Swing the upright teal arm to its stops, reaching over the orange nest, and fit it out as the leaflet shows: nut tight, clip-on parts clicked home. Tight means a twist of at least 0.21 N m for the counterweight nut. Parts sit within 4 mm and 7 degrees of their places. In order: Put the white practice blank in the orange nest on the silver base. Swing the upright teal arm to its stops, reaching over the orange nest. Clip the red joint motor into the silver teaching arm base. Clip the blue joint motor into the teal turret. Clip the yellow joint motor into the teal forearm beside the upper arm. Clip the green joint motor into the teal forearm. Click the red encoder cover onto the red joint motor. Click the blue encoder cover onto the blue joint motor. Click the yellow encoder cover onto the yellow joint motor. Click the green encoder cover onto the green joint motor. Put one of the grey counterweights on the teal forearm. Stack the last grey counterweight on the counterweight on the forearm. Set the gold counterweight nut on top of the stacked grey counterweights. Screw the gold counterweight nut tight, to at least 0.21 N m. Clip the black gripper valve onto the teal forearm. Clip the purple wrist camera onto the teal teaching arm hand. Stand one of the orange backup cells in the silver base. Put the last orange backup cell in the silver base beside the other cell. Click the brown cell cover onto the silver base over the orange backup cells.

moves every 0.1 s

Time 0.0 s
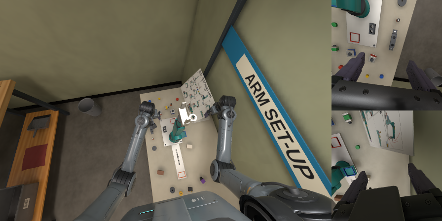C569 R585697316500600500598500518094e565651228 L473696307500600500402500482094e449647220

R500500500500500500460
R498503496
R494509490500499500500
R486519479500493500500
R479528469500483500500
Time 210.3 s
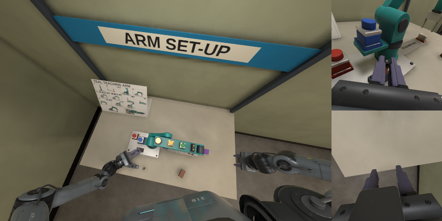C568 R612694241500600500519500598042e651560228 L454718258579527554557500418013e384624209

L500508501
L500509500
L500508500
L500505500
hold
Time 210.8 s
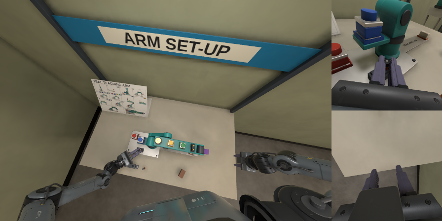C568 R612694241500600500519500598042e651559228 L454722259579527555557500418013e387627208

hold
L500500500500500500514
hold
hold
hold
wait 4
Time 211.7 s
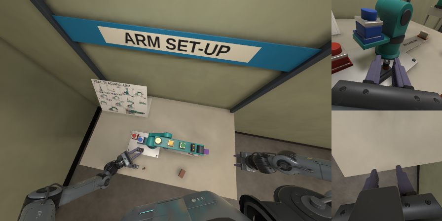C568 R612694241500600500519500598042e651559228 L454722259579527555557500418027e387627208

L499499499
L494494496
L489488492498500500509
L487485486488498502500
L490484481476496504500
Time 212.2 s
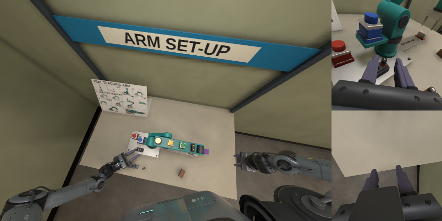C568 R612694241500600500519500598042e651559228 L449717254577536552559491420036e380620208

L498488478468493506500
L506494477465491507500
L511497477465489508500
L511498479466487510500
L511499481467484512500
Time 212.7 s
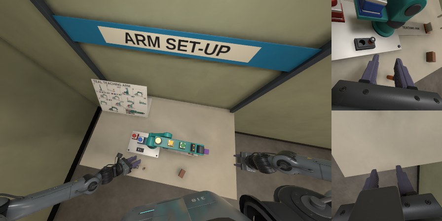C568 R612694241500600500519500598042e651559228 L453714242559575531578458453036e369602207

L510499482468482514500e501496516
L511500481470481515500e506503524
L511501481472479516500
L511503480475479518500
L511505482478479519500e526531529
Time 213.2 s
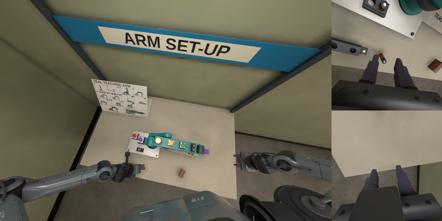C568 R612694241500600500519500598042e651559228 L458714231526597502596474506036e373605219

L509509485481481518500e531539521
L507514487485483516500
L504514493490487512500
L502512498494493508500
L500508499497497504500
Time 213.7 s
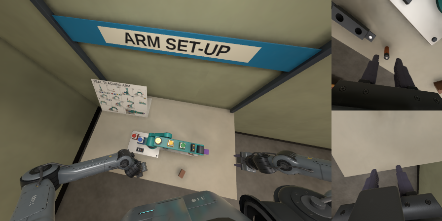C568 R612694242500600500519500598042e651559228 L461720226505599486595499532036e387620229

L501503499
hold
hold
L500505500
L499510499
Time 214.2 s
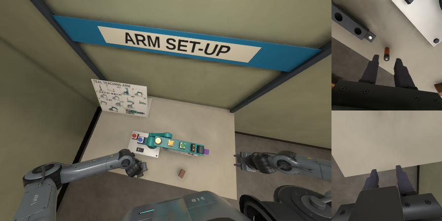C568 R612694242500600500519500598042e651559228 L460722226505599485595500532036e388621229

L500514499
L500516500
L500513500
L500508500
hold
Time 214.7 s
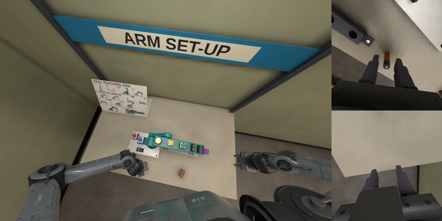C568 R612694241500600500519500598042e651559228 L460728226505599485595500532036e390623228

hold
L500500500500500500464
hold
hold
hold
hold
